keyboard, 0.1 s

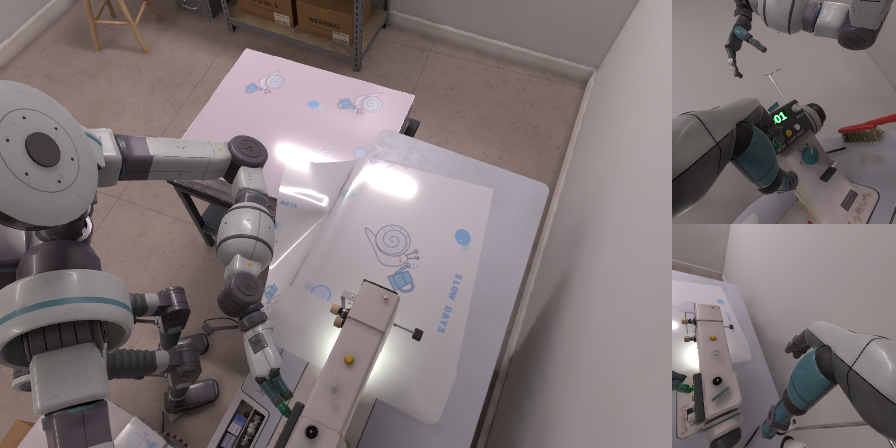R -42 805 -13, 0 100 0, 94 -1 34, 119, tips 21 -14 152, 30 130 154, 6 130 155. L -143 1118 174, 36 71 -61, -34 71 62, 37, tips 21 -18 153, 22 -96 154, 8 -55 93. Camera 1303, -2 88 48, 100 2 0

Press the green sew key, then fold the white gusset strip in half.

L> z2
